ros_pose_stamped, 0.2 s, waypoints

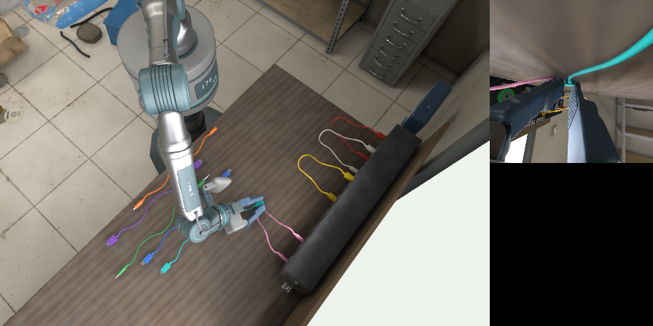R 557 -319 20, 44 74 -50, -80 58 14, 14. Base. Camera 658 -609 1067, -18 34 -92, 87 50 1
pose: {position: {x: 0.5572, y: -0.3190, z: 0.0202}, orientation: {x: -0.364, y: 0.786, z: 0.282, w: 0.412}}
gripper: {position: 0.0137}
base: {forward: 0.0000, left: 0.0000, turn_left: 0.000}

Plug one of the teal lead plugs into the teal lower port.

pose: {position: {x: 0.5555, y: -0.3174, z: 0.0165}, orientation: {x: -0.361, y: 0.789, z: 0.286, w: 0.408}}
gripper: {position: 0.0000}
base: {forward: -0.0001, left: 0.0000, turn_left: 0.000}
